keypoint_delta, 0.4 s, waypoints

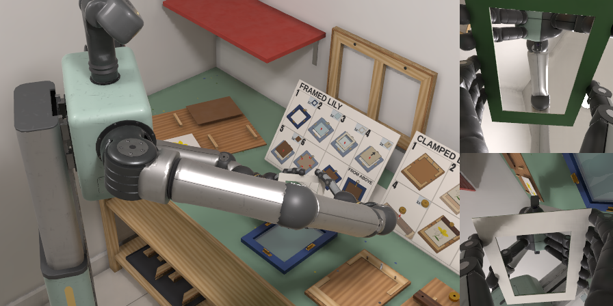R 225 1237 1405, -61 35 71, -16 82 -54, 126, tips 0 -77 144, 23 68 147, 0 68 147, -23 68 147. L 168 1205 1380, 59 -32 -74, 18 -84 51, 125, tips 0 72 145, 23 -71 146, 0 -71 146, -23 -71 146. Base. Camera 1443, 0 61 80, 100 1 0

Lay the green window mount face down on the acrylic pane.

R502499499497512492502488507t500512504i500493502m500493502r500494502 L498501502501497502498505498t500501500i500499500m500499500r500499500 B500500500
